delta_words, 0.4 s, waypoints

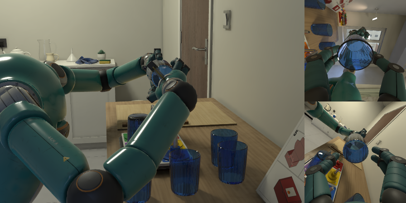R 32 171 1022, -12 -1 99, 71 -71 7, 79, tips 0 -48 145, 12 48 147, -12 47 147. L 20 169 1121, 13 1 -99, 0 -100 0, 69, tips 0 44 145, 12 -42 146, -12 -41 146. Base. Camera 436, 0 22 97, 100 1 0

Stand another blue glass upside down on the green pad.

R left 2 away 20 tipnear 1 close 15t500508500i500491500m500491500 L right 0 tipaway 0 close 15t500474495i500521497m500521497 B500500500
